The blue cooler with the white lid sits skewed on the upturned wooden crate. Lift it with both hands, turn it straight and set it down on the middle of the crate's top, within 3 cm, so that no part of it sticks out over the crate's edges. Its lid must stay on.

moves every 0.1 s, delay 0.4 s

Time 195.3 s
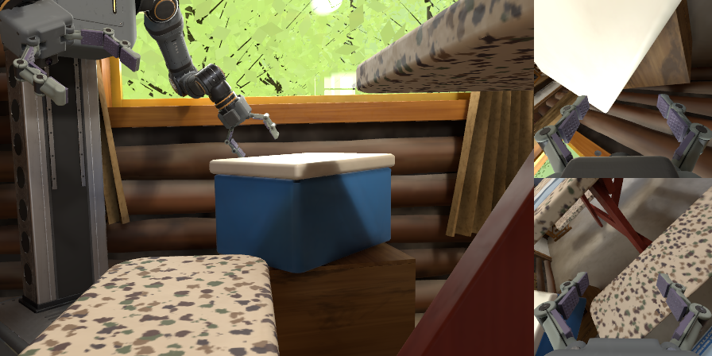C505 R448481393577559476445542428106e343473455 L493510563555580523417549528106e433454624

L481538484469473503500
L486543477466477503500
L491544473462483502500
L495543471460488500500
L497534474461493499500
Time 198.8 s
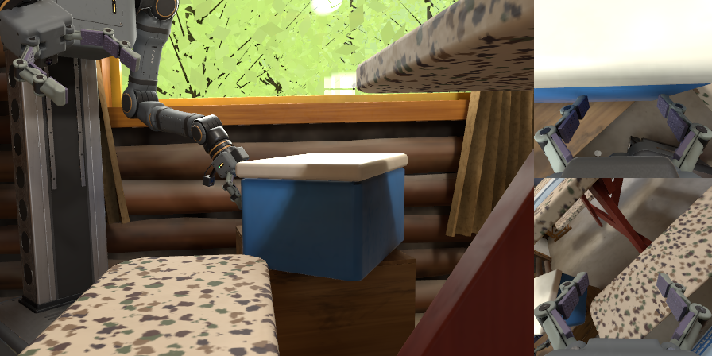C505 R448482393577559476445542428106e344473455 L493541518555579473452503412106e405474589

L505499493
L503499497500500500500
L501499499
hold
hold
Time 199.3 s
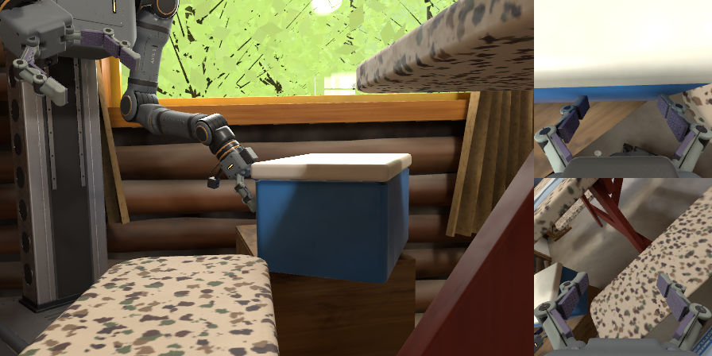C505 R448482393577559476445542428106e343473455 L499541510557579478460504409106e408478577

R507496508504498500500 L492495505
R514493514508496501500 L484489509499500501500
R521490520512495501500 L480478518498500505500
R523488523514494502500 L482465524497500510500
R526486526516493502500 L490450527496499513500
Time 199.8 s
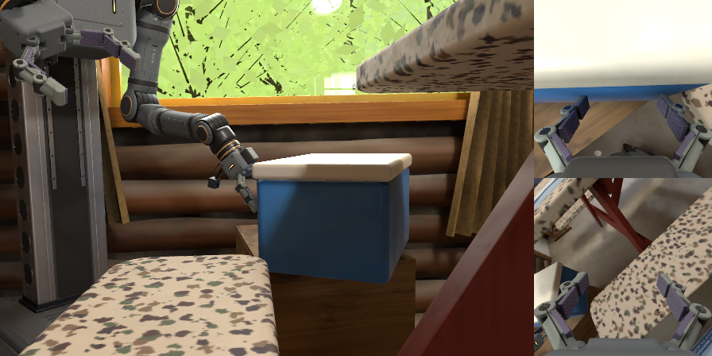C505 R448482393577559476445542428106e343473455 L499541510557579478460504408106e408478576

R529485529517492502500 L497440526495498515500
R531484531519492502500 L506438522496498515500
R532483533519491503500 L515442518497498514500
R533482534520491504500 L527449512498499513500
R534481536520490504500 L540457506498501513500
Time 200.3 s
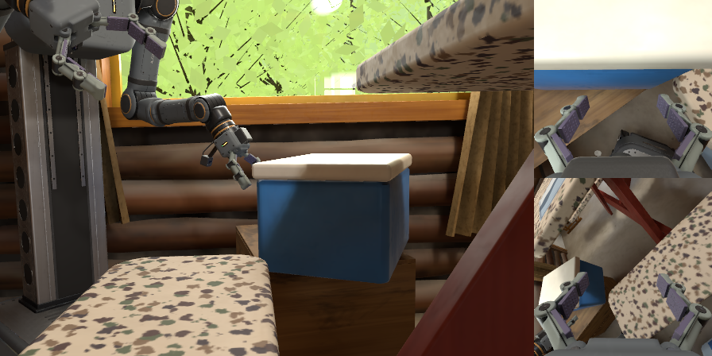C505 R457478402577563494450555433106e355473455 L493528518549584476461496408106e405476586

R534480537521490504500 L552462502497503514500
R533480536520490503500 L561464500494503515500
R531480534519491503500 L565463502490502515500
R528481533518491502500 L566461505485500515500
R526481532518492502500 L566460511482499514500
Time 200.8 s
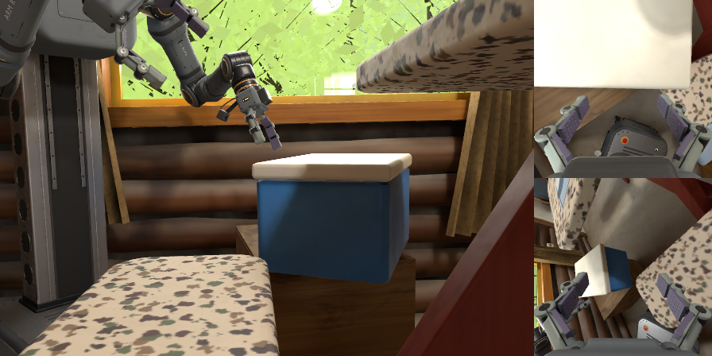C505 R472471416573564523455570445106e374468454 L503506523533590472464484408106e445463612

R526481533518492502500 L564458518478499514500
R527480534519492502500 L561458525475498513500
R528479535520492502500 L557457531472498511500
R528478536520492501500 L554456536469497508500
R527478536520493500500 L550454540466496505500
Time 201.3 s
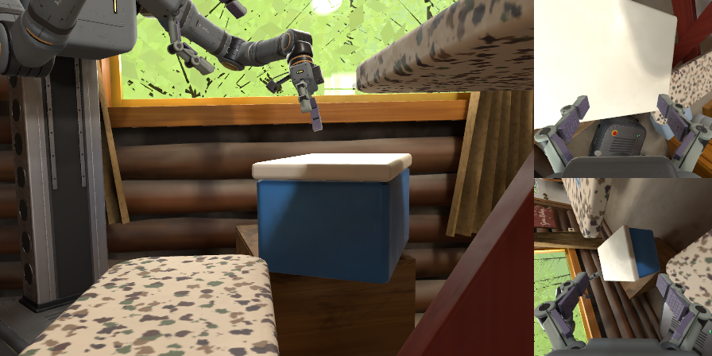C505 R485463431565557550458582461106e390460454 L530491525511589455469460414106e474435616

R526478536521494500500 L546453543464494502500
R526478537521494500500 L542452545463492500500
R525477537522495500500 L539451546463490499500
R525477538522495499500 L536450547462489499500
R523477536522496499500 L531453546463489499500
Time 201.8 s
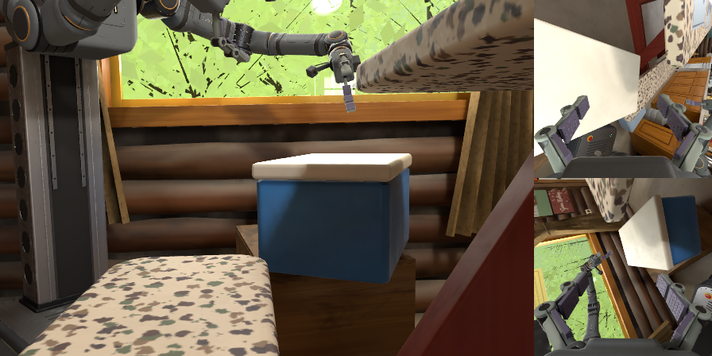C505 R498454446557541572459590481106e402449454 L554473539501563422480424439106e479424616

R519480531519497499500 L524460539467489499500
R515484525515499500500 L517469531473491499500
R510488518511500500500 L511477522480493499500
R505491513507500500500 L506483514486495499500
R502494506504500500500 L502490507492497499500
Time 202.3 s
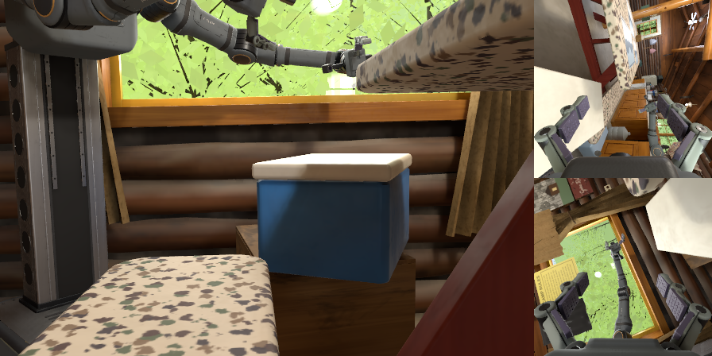C505 R509445462550515585460591508106e410439456 L571452560515514402484403484106e482431610

hold
hold
hold
R497499501
hold
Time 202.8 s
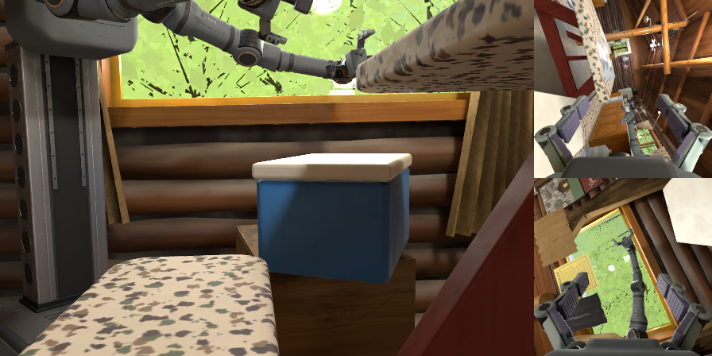C505 R513441469549503587459589520106e413434458 L576445568523489403483402507106e485433603

L497499499
R498501501 L497501499
R498505500e501501499 L497504499e500506499
R498509500e501506499 L497508499e500511500
R497513500e501513499 L497512500e500516501
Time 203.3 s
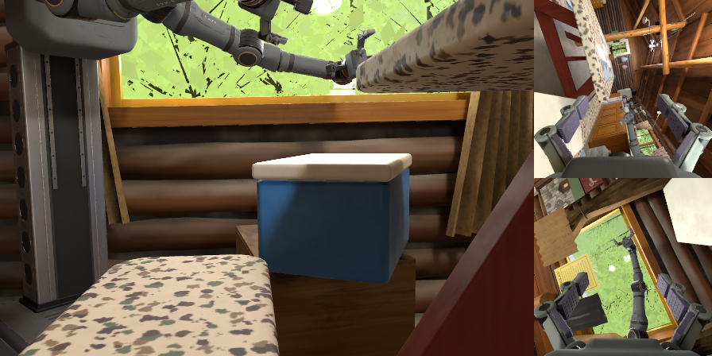C505 R513441469549503587459589520106e414434458 L576445568523489403483402507106e486433603

R497516501e501516499 L498515500e500519499
R497520501e501520499 L497519500e501522499
R498524501e501521499 L497524499e502525497
R498527501e501521499 L497528499e503527495
R498530500e501520498 L498530499e504527492
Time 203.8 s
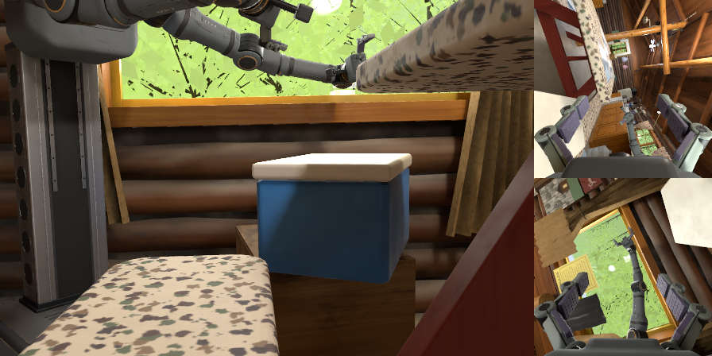C505 R513445469549503587459589520106e414436458 L576449568524489403483402507106e485436603

R498529500e501522498 L498528500e503527494
R497527500e501524499 L497526500e502527497
R497525501e501524499 L497524499e501527499
R497524501e501523499 L497524499e500526499
R498524501e501522499 L497524499e501526498
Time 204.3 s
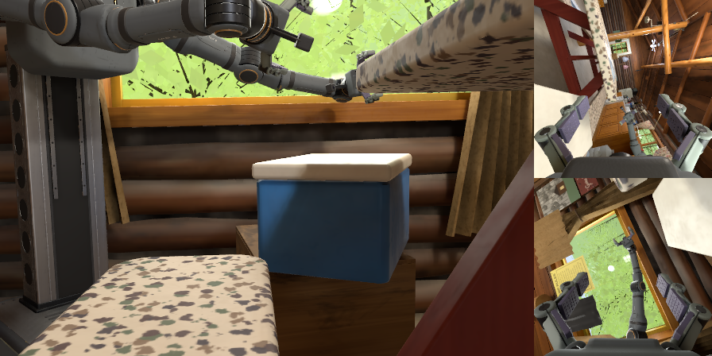C505 R513457469549503587459589520106e414446458 L576461568524489403483402507106e486446602

R498523500e501523499 L497523500e501526499
R498524501e501524499 L498524500e501526499
R497525501e501525499 L498524500e501527499
R498525501e501525500 L498524499e500527499
R498526500e501524499 L497525499e500527499
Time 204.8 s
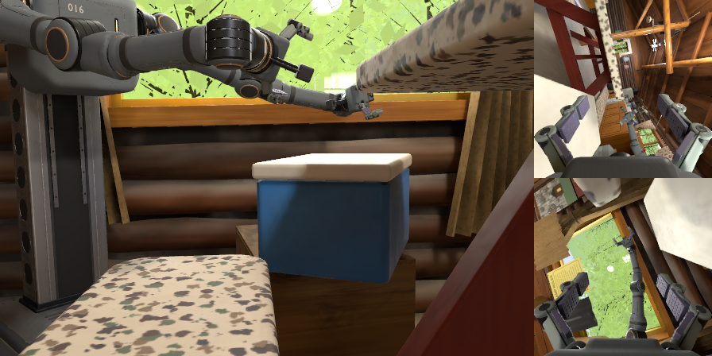C505 R513469469549503587459589520106e414457458 L576472568524489403483402507106e486458601

R498524500e501524499 L497524499e500527499
R497525500e501524499 L497526500e501527498
R497525501e501524499 L498525500e501527498
R498525501e501525500 L498524500e500527499
R498526501e501525500 L498525499e500527499
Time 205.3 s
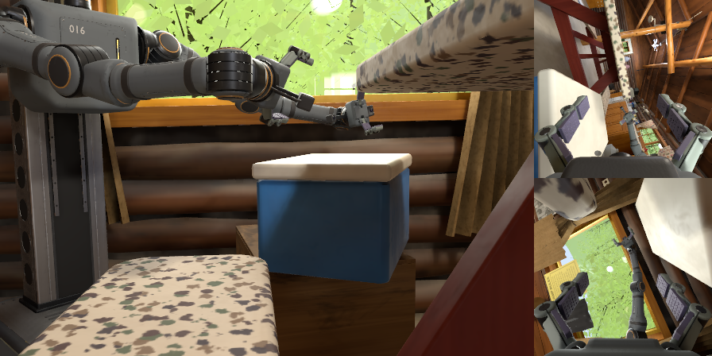C505 R514480469549503587459589520106e414469458 L576483568524489403483402507106e486469601

R498525501e501524500 L497524499e500527499
R498525501e501523499 L497524500e501526498
R498524500e501523499 L498523500e500526499
R498525500e501525499 L498525500e501527499
R498526500e500526499 L498526499e500528499
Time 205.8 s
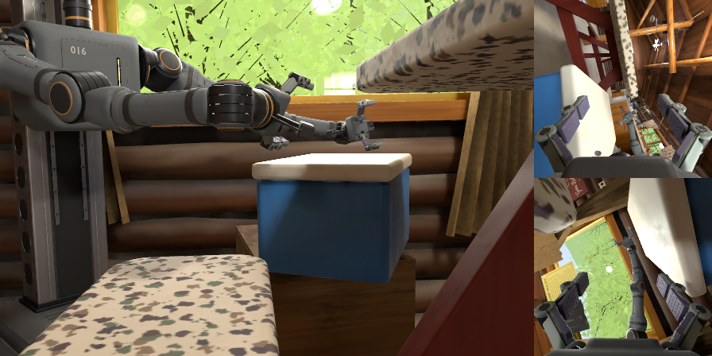C505 R513491469549503587459589520106e414480458 L576495568524489403483402507106e486481601

R498527501e500526499 L498527499e501528498
R498525501e500526500 L498525499e500528499
R498525501e500526500 L498525500e500527500
R498525500e500525500 L498524500e500527500
R498527500e501525499 L498526500e501527498
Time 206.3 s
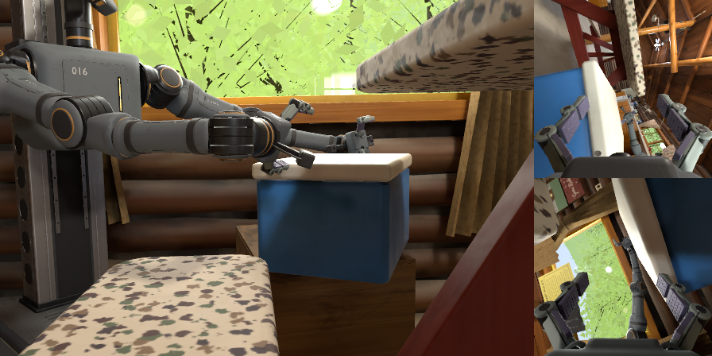C505 R513503469549503587459589520106e414492457 L576507568524489403483402507106e486492601

R498526500e501525499 L498526500e500528499
R498526501e500526500 L498526499e500528499
R498526501e500525500 L498525500e500527499
R498526501e500525500 L498525500e500527499
R498526500e501525499 L498526500e500527499
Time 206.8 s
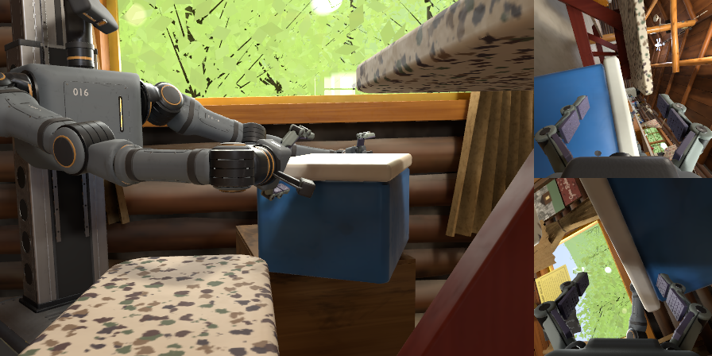C505 R513514469549503587459589520106e414504457 L576517568524489403483402507106e486504601

R498525500e500526500 L498525499e500528500
R498526500e500525499 L498525499e500528499
R498525501e500525500 L498525499e500527500
R498523501e500525500 L498523500e500526500
R498520501e500525500 L498520500e499525503
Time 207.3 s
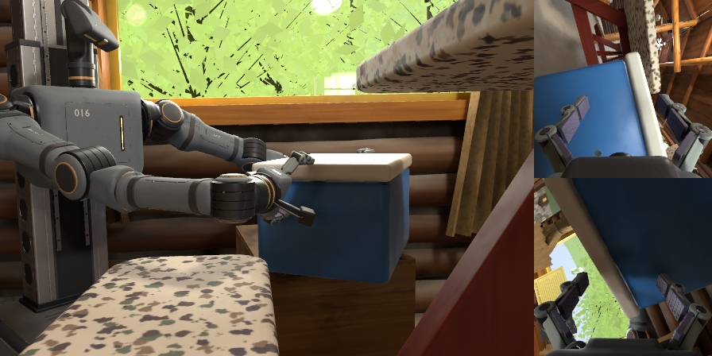C505 R513527469549503587459589520106e414515457 L576530568524489403483402507106e486516601

R498516500e500524500 L498515500e498523505
R499512500e500517500 L498512500e498518503
R499508500e501510500 L498507500e499512501
L498503500
R498501501
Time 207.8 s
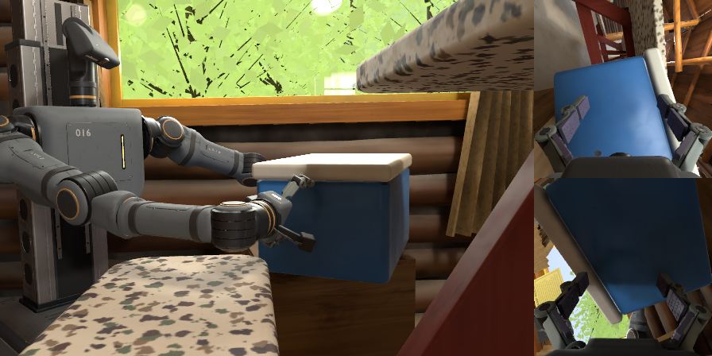C505 R513536469549503587459589520106e414527458 L576540568524489403483402507106e486527602

hold
hold
hold
R499503507502500499500 L498500493498502500500
R500507513503500499500 L497500486496503500500
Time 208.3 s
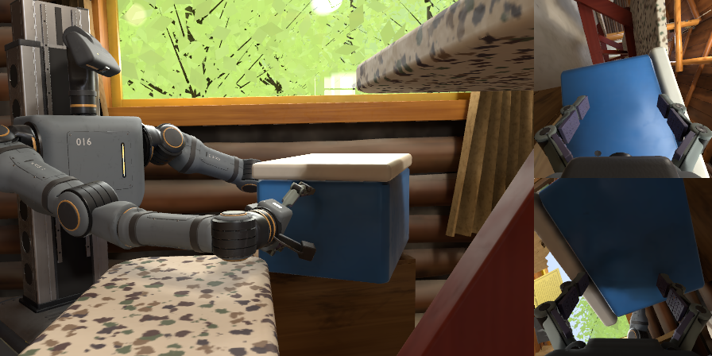C505 R513540469549503587459589520106e414532458 L576544568523489403483402507106e486532603

R502508518503500499500 L496500480495503500500
R503505517502501499500 L494500481496503500500
R504502515 L493499484
R504500513 L493499487
R503499511 L494498489
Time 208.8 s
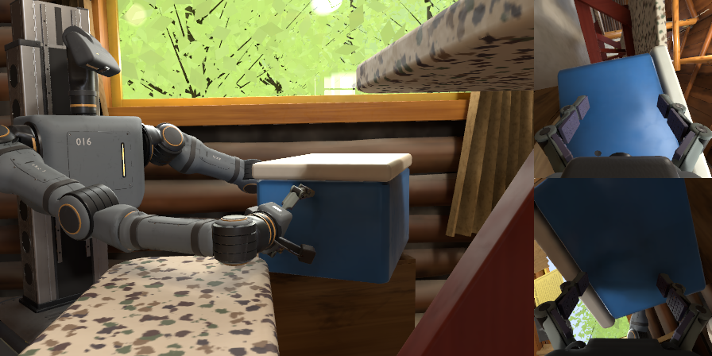C505 R514542471549501587460589522106e414534459 L576544565521486403483402510106e487532600

R504497512 L493498488
L492497489
hold
L493496491
hold
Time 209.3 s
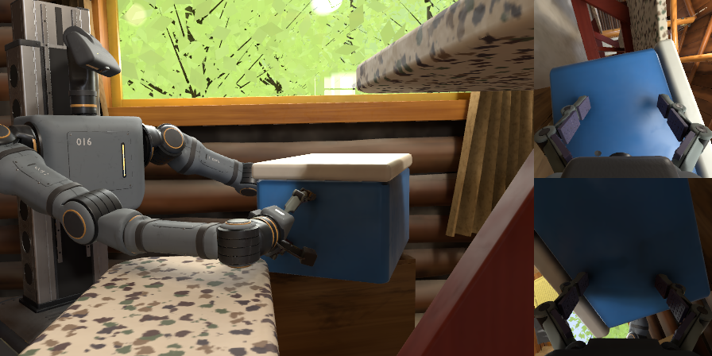C505 R515544476549502587459589521106e414537462 L575545560521486403482402511106e485535602

hold
hold
R506495511 L492496489
L491496487
R506494512 L491496486
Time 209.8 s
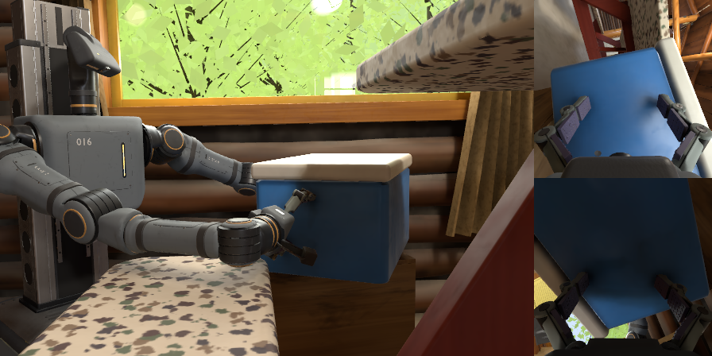C505 R514544476548502587459589521106e414536462 L575545560521487403481402509106e483535604

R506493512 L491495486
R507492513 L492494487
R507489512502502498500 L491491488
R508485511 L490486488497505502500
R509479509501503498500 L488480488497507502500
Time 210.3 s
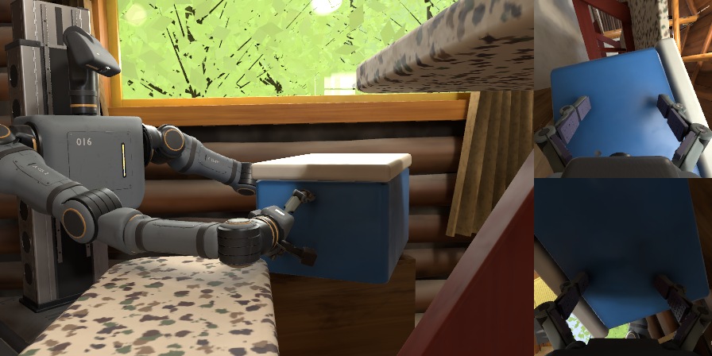C505 R514544475548502587459589521106e414536462 L574545560522487403481402509106e483535605

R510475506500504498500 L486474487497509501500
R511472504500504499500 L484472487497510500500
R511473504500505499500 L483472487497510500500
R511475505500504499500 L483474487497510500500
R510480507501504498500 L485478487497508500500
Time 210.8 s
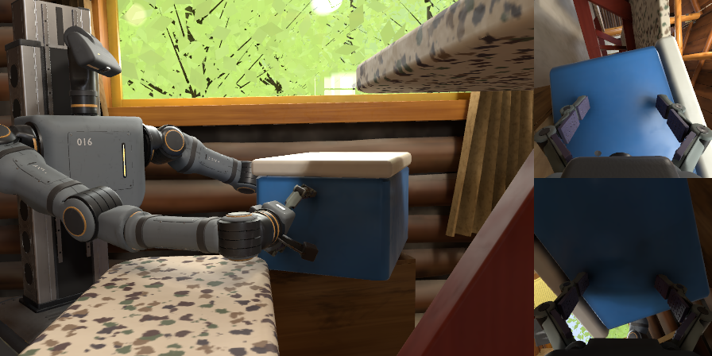C505 R515541474548504587458589519106e414535461 L573543559519488403482402508106e482533607

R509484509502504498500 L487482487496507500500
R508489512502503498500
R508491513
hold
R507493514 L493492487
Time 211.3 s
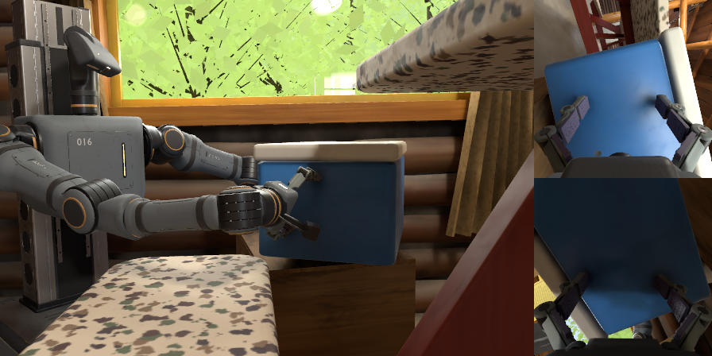C505 R516534471550509586457589516106e415531459 L570535559510491401482402507106e484530607

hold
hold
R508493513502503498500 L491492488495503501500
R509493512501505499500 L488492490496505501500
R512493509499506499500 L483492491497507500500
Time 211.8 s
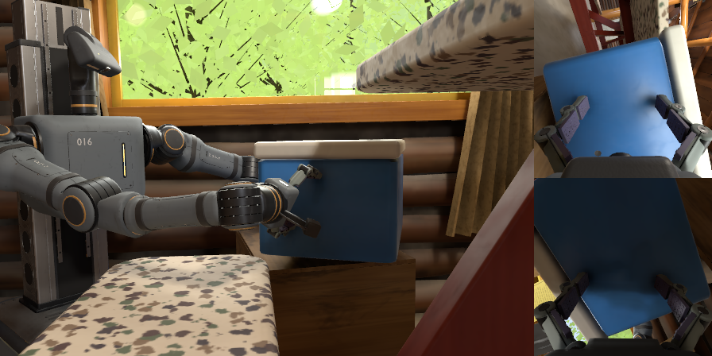C505 R517533470551510586457589516106e415530459 L569534559508492401481402507106e484529607

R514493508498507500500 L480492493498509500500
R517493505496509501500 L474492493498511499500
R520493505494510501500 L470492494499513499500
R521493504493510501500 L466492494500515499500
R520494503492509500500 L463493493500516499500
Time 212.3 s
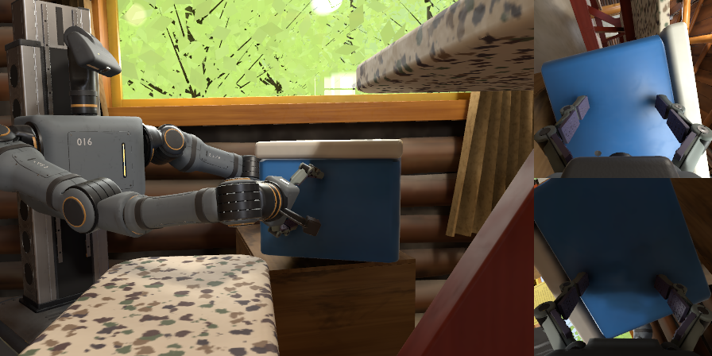C505 R518533469553513584456589514106e415531459 L567534559504493400481402506106e484529607

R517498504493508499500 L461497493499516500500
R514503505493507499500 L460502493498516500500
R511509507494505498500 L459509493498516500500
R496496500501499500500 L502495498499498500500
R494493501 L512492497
